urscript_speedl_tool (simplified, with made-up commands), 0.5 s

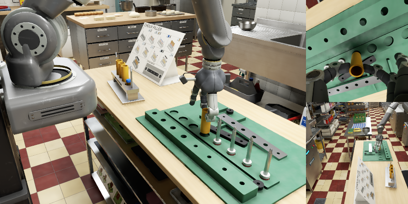R 188 441 807, 0 100 0, -5 0 100, 26, tips 0 -27 157, 30 106 171, 0 23 159, -30 105 171. Base. Camera 1375, 0 44 90, 100 0 0

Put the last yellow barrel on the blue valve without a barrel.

speedl(in_tool([-0.001, 0.000, -0.010, 0.00, 0.00, 0.00]), a=5)
rq_move(236)
set_thumb([0.000, 0.000, 0.000])
set_index([0.000, -0.016, 0.007])
set_middle([0.000, 0.000, 0.000])
set_ring([0.000, -0.010, 0.005])
set_base([0.000, 0.000, 0.000])
